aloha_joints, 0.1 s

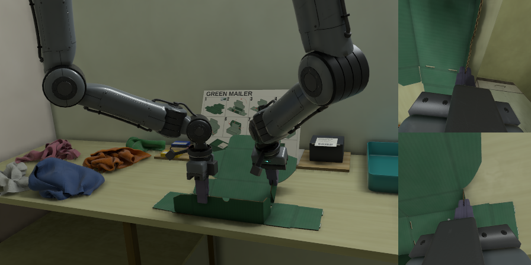R joints -3 17 -43 79 13 -46 37, 397 -141 74, 44 -1 -90, -1 -100 1, 2. L joints -2 10 -49 78 -15 -69 -27, 252 34 62, -1 1 -100, -100 1 1, 2. Torso joints 724. Base. Camera -650 -366 525, 88 39 -26, 38 -92 -8
[-0.034, 0.180, -0.862, 1.366, -0.257, -1.207, -0.467, 0.03, -0.044, 0.297, -0.757, 1.371, 0.219, -0.805, 0.641, 0.02, 0.724, 0.000, 0.000, 0.000]

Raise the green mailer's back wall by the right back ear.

[-0.040, 0.177, -0.851, 1.353, -0.268, -1.195, -0.472, 0.00, -0.084, 0.322, -0.864, 1.362, 0.433, -0.623, 0.607, 0.00, 0.724, 0.000, 0.000, 0.000]
